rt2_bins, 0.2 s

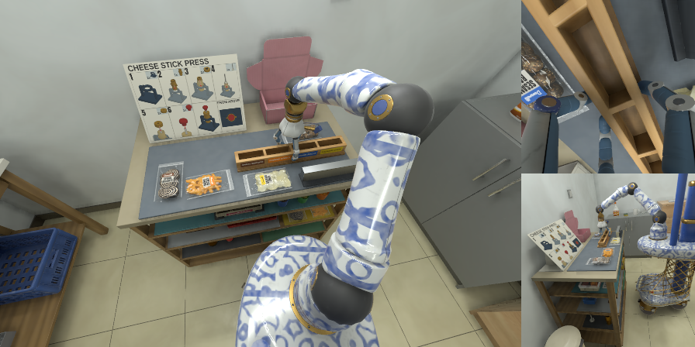R 566 61 839, 0 -2 -100, -72 69 -1, 57, tips 0 -29 144, 48 27 147, -24 8 140. Base. Camera 12 154 1437, 58 2 -82, 4 -100 0

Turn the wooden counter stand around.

0 128 128 128 128 128 128 127 128 116 130 133 132 128 123 133 125 128 128 128
